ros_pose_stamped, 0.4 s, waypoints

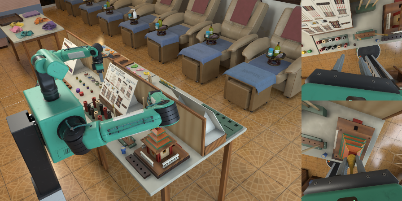R 578 -104 1108, 0 0 -100, 49 -87 0, 25. L 445 362 1277, 0 0 -100, -29 -96 0, 46. Base. Camera -96 -1175 2166, 42 71 -57, 83 -55 -7
right_pose: {position: {x: 0.5775, y: -0.1045, z: 1.1078}, orientation: {x: 0.968, y: 0.253, z: 0.000, w: 0.001}}
right_gripper: {position: 0.0253}
left_pose: {position: {x: 0.4453, y: 0.3623, z: 1.2772}, orientation: {x: -0.989, y: 0.146, z: 0.001, w: 0.002}}
left_gripper: {position: 0.0460}
base: {forward: 0.0000, left: 0.0000, turn_left: 0.000}

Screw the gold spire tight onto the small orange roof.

right_pose: {position: {x: 0.5771, y: -0.1032, z: 1.1079}, orientation: {x: 0.995, y: -0.099, z: 0.000, w: 0.002}}
right_gripper: {position: 0.0154}
left_pose: {position: {x: 0.4452, y: 0.3624, z: 1.2772}, orientation: {x: -0.989, y: 0.146, z: 0.001, w: 0.001}}
